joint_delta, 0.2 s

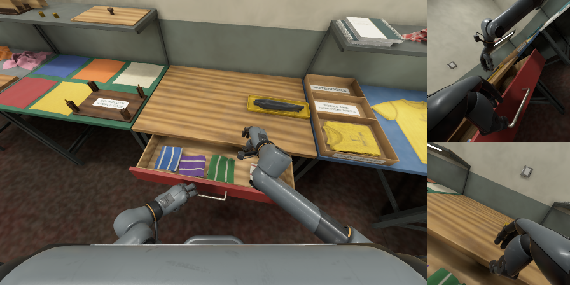R joints -4 38 -39 123 -18 -53 74, 510 -131 861, 34 22 -91, 94 -16 31, 34, tips 16 21 123, 26 72 124, 6 72 124, -13 40 66. L joints -37 45 -35 132 33 -10 -29, 311 93 772, 37 -32 -87, -55 68 -48, 30, tips 17 -24 124, 26 -70 125, 6 -70 125, -13 -41 67. Torso joints 662. Base. Head 0 55. Camera 122 0 1406, 57 0 -82, 0 -100 0

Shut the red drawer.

R500500500500500500500501t500500500i500500500m500500500r500500500 L502504468463523607483499t500499500i500501500m500501500r500500501 B500500500
